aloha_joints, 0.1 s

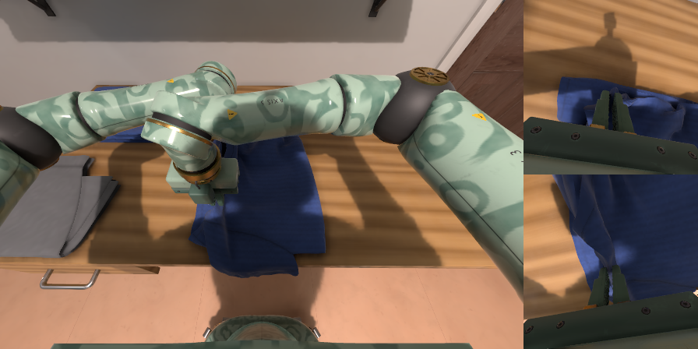R joints 106 -4 -91 98 -130 109 68, 413 98 828, 6 0 -100, -1 -100 0, 7. L joints 97 25 -85 96 78 -96 -79, 655 86 831, 56 -1 -83, -1 -100 0, 8. Torso joints 172. Base. Head 0 54. Camera 219 0 1193, 58 0 -81, 0 -100 0
[1.700, 0.443, -1.490, 1.681, 1.370, -1.673, -1.373, 0.07, 1.843, -0.070, -1.588, 1.714, -2.265, 1.905, 1.182, 0.07, 0.172, 0.000, 0.000, 0.000, -0.001, 0.948]

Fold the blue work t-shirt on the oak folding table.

[1.716, 0.417, -1.488, 1.667, 1.390, -1.692, -1.360, 0.04, 1.864, -0.039, -1.580, 1.761, -2.266, 1.916, 1.193, 0.07, 0.172, 0.000, 0.000, 0.000, -0.001, 0.946]
